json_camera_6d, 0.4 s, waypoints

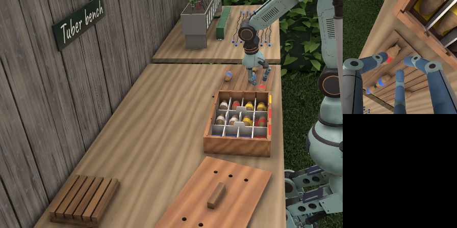R 378 -153 1676, 26 75 61, -96 16 22, 32, tips 0 -34 147, 15 9 147, -18 11 147. Base. Camera 846, -9 -86 -50
{"arm": {"position": [0.378, -0.153, 1.676], "rotation": [-0.065, 0.642, -0.764, -0.962, 0.162, 0.219], "gripper": 0.032, "thumb": [0.000, -0.034, 0.147], "index": [0.015, 0.009, 0.147], "middle": [-0.018, 0.011, 0.147]}, "base": [0.000, 0.000, 0.000]}

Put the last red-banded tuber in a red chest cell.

{"arm": {"position": [0.396, -0.126, 1.711], "rotation": [-0.172, 0.699, -0.694, -0.970, 0.002, 0.242], "gripper": 0.032, "thumb": [0.000, -0.034, 0.147], "index": [0.015, 0.009, 0.147], "middle": [-0.018, 0.011, 0.147]}, "base": [0.000, 0.000, 0.000]}
